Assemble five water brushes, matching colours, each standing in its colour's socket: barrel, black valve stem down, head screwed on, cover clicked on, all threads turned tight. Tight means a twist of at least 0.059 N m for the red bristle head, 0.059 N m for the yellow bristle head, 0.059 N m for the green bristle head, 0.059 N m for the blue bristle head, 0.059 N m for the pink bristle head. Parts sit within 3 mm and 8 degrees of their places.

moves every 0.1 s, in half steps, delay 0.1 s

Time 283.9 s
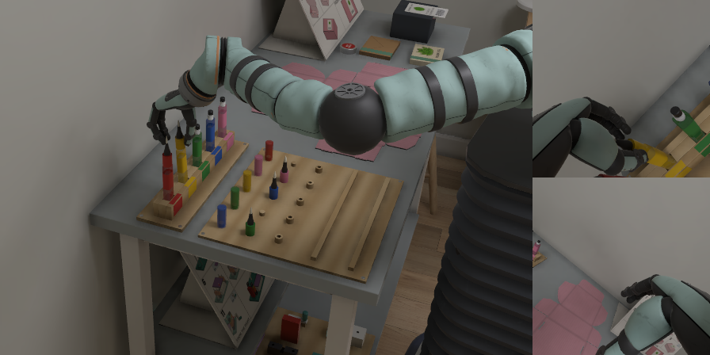C533 R575584605500600500413500549081t513490603i518589604m503590605e650553643 L466660516500600501594501467024t515481605i520444605m506444605e536609448

L541498502t498498500
L523496544500498500500t501500500
L523496563498496500500
L524496567t501500500i501502500
L489496545500498500500
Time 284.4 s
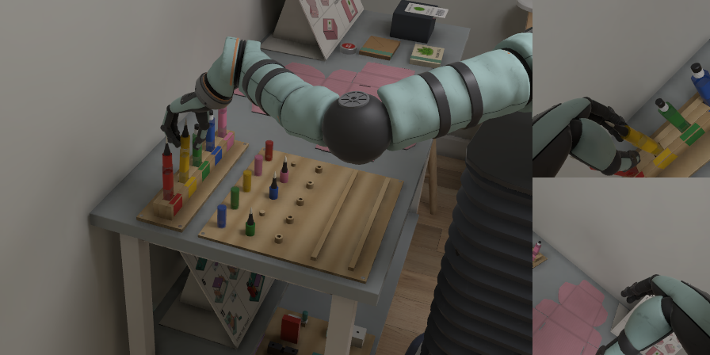C533 R574584604500600500413500549081t513490603i518589604m503590605e650553643 L474660522499600500595501470024t513478604i520442605m506440606e535610452

L453496518
L460496484502496500500
L483496458
L489498447500496500500
L490498449
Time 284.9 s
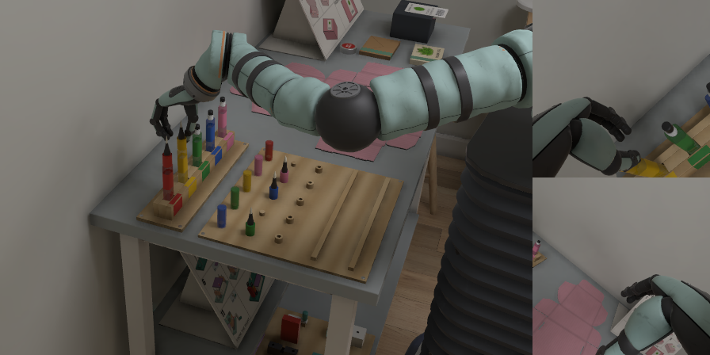C533 R574584605500600500413500549081t513490603i518589604m503590605e650553643 L467660522500600501596500472021t515478604i520444605m506444605e534610455

L516498450498496502500t491498500
L546500464t491494499e514486450
L540500504500498500500t498498499
L521496545500496498500t500499500
L517496564t501500500
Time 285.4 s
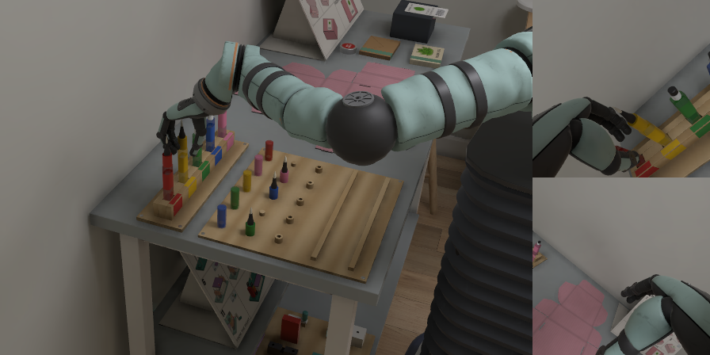C533 R574584604500600500413500549081t513490603i518589604m503590605e650553643 L473661515499600500597501476021t511477604i520444605m506444605e536609449

L518496570502498500500i501501500
L487496546
L454496513500498500500
L463496481500496500500
L487498456
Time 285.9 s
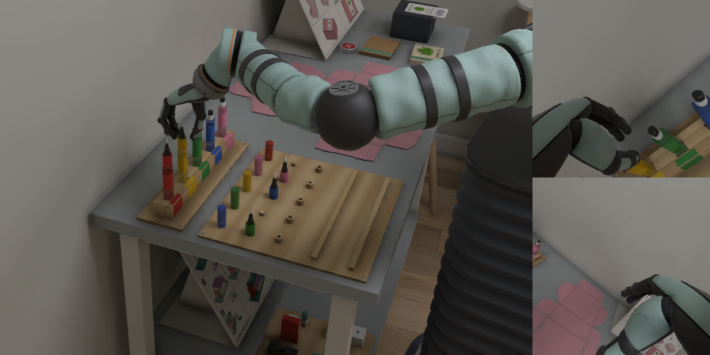C533 R574584605500600500413500549081t513490603i518589604m503590605e650553643 L468661526500600500598500479021t512477604i520444605m506444605e534610458

L491496447500498502500
L491496447500496502500
L519498451498496500500t491498500
L549500468500496500500t492495499
L540498508t498498500
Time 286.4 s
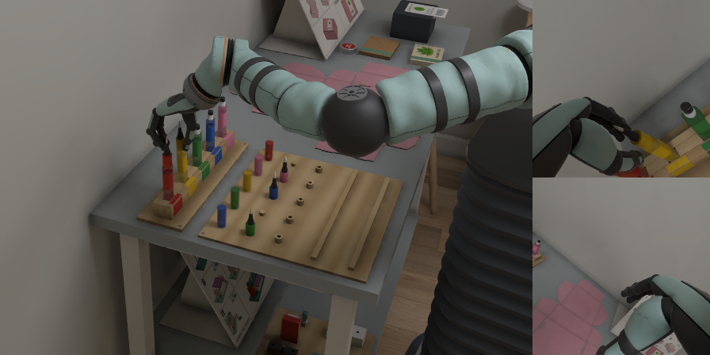C533 R574584604500600500413500549081t513490603i518589604m503590605e650553643 L470661514500600500598500482022t513478605i520444605m506444605e537609447

L518496547500498500500t501499500
L513498565500496500500
L514498569t501500500
L482496542500498500500
L451494512
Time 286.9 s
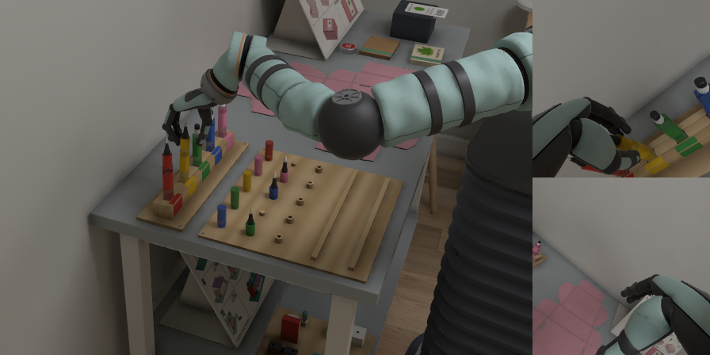C533 R574584604500600500413500549081t513490603i518589604m503590605e650553643 L473661525500600501599501485022t512477605i520444605m506443605e534612458

L465494479500496500500
L490498453
L495498446500498502500e505490464
L496498448500496500500
L523498452t491500500
